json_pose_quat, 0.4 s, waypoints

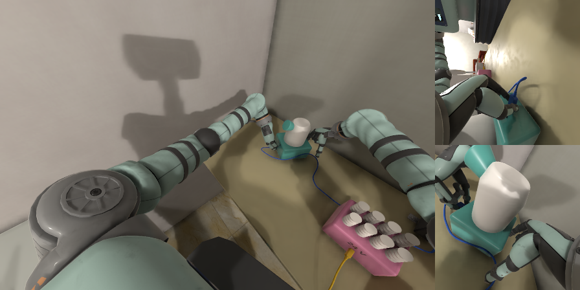R 653 -17 866, -23 8 -97, 82 55 -15, 57, tips 13 -9 104, 13 84 105, 6 37 62. L 605 115 841, 34 -44 -83, 84 55 5, 3, tips 15 -29 104, 13 -52 105, 6 -38 53. Base. Head 35 42. Camera 137 48 1349, 50 43 -75, 57 -82 -8
{"right": {"position": [0.653, -0.017, 0.866], "rotation": [0.124, -0.473, -0.872, 0.019], "gripper": 0.057, "thumb": [0.013, -0.009, 0.104], "index": [0.013, 0.084, 0.105], "middle": [0.006, 0.037, 0.062]}, "left": {"position": [0.605, 0.115, 0.841], "rotation": [0.265, 0.462, 0.838, -0.117], "gripper": 0.003, "thumb": [0.015, -0.029, 0.104], "index": [0.013, -0.052, 0.105], "middle": [0.006, -0.038, 0.053]}, "base": [0.000, 0.000, 0.000], "head": [0.612, 0.732]}

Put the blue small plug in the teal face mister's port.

{"right": {"position": [0.649, -0.012, 0.865], "rotation": [0.127, -0.464, -0.876, 0.021], "gripper": 0.051, "index": [0.020, 0.073, 0.108], "middle": [0.006, 0.037, 0.061]}, "left": {"position": [0.608, 0.110, 0.841], "rotation": [0.262, 0.469, 0.835, -0.118], "gripper": 0.000, "thumb": [0.015, -0.061, 0.087], "index": [0.020, -0.020, 0.087]}, "head": [0.611, 0.733]}
